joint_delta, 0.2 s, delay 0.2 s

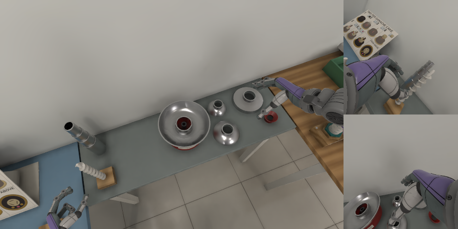R joints 126 50 -71 90 -101 58 -111, 669 -149 269, 14 63 -76, 98 -22 0, 96, tips 15 -12 123, 21 106 124, 4 106 125, -13 107 122. L joints 144 116 -117 122 19 -23 140, 492 483 175, 84 -42 -34, -44 -90 0, 46, tips 15 -17 124, 23 -78 125, 6 -77 125, -10 -40 66. Torso joints 283. Base. Camera 377 139 825, 47 -1 -88, -16 -98 -8

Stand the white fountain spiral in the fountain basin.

L587426401475426453582491t500495500i500504500m500503500r500500500 B500500500
